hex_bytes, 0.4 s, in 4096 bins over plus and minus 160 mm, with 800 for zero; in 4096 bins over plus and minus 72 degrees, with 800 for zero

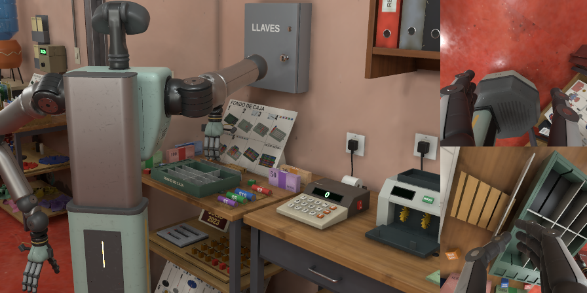R -26 626 2140, -3 100 -9, -30 -9 -95, 7, tips 0 -13 145, 23 11 147, 0 11 147, -23 11 146. L -669 1010 1803, 0 100 0, 39 0 92, 126, tips 0 76 145, 23 -74 147, 0 -74 147, -23 -74 147. Base. Camera 1518, 0 26 96, 100 0 0

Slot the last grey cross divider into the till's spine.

8706DA8648217C9AEEF38800800800800800800800800800800800800800800800800800800000800800800800800800800800800800800800800800800
